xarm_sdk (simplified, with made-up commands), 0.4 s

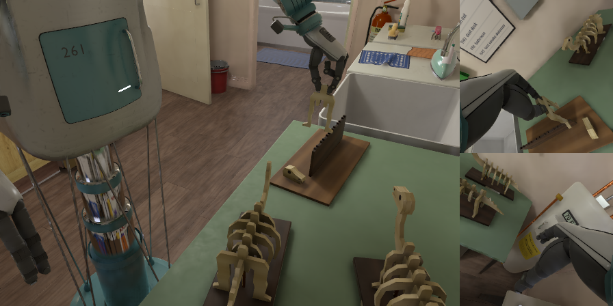R 401 -315 1098, 0 0 -100, 100 0 0, 96, tips 15 -12 123, 21 106 124, 4 106 125. L 476 383 1124, 1 1 -100, -98 -18 -1, 3, tips 16 -33 124, 16 -59 125, 7 -44 64. Base. Camera 825 -382 1446, -55 64 -53, 76 65 0
right.set_servo_cartesian([400.8, -314.6, 1097.8, -180.0, 0.1, 90.0])
right.set_gripper_position(850)
right.move_thumb(15.0, -12.0, 123.1)
right.move_index(21.2, 105.6, 124.3)
right.move_middle(4.0, 106.3, 125.3)
left.set_servo_cartesian([475.7, 383.3, 1124.0, -179.5, 0.3, -79.4])
left.set_gripper_position(29)
left.move_thumb(15.6, -33.2, 123.8)
left.move_index(15.8, -58.9, 125.2)
left.move_middle(6.6, -44.0, 63.6)
base.move(0.0, 0.0, 0.0)

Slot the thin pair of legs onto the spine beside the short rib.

right.set_servo_cartesian([401.0, -314.7, 1097.9, -180.0, 0.0, 90.0])
left.set_servo_cartesian([512.8, 293.0, 1141.9, -179.6, 0.3, -75.6])
left.set_gripper_position(0)
left.move_thumb(17.0, -44.8, 120.5)
left.move_index(17.8, -47.3, 121.4)
left.move_middle(6.6, -45.0, 62.2)
